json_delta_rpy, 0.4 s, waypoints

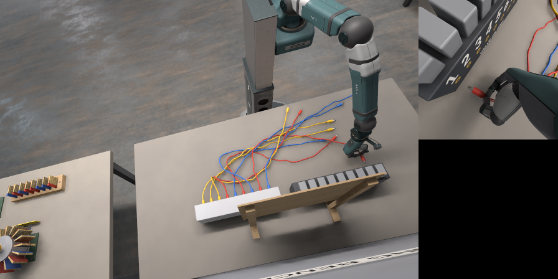R 240 -581 855, 63 -22 -75, -76 1 -65, 0, tips 18 36 107, 19 52 108, 7 46 63. Base. Camera -331 -909 2004, -9 45 -89, 97 -16 -18

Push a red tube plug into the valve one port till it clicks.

{"arm": {"position": {"x": -0.2, "y": -6.7, "z": -0.9}, "rotation": {"roll": -0.1, "pitch": 0.0, "yaw": -0.1}, "thumb": {"thumb_x": -0.1, "thumb_y": 7.9, "thumb_z": -4.0}, "index": {"index_x": 0.9, "index_y": -8.0, "index_z": -4.0}, "middle": {"middle_x": 0.0, "middle_y": -0.3, "middle_z": 0.2}}, "base": {"forward": -0.1, "left": 0.0, "turn_left": 0.0}}
